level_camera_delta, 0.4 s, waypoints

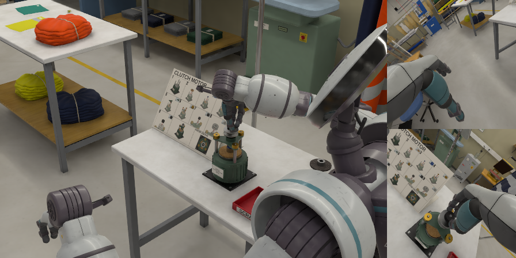R 147 925 1658, 1 100 0, 51 -1 86, 17, tips 13 40 151, 35 83 156, 8 74 150. L -348 922 981, 0 100 0, 69 0 -73, 119, tips 21 14 152, 30 -130 154, 6 -130 154. Base. Camera 1924, 0 49 87, 100 0 0

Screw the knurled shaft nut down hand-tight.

R496487503500501500503t500499500i501502500m500501500 L499501501500500500500 B500500500
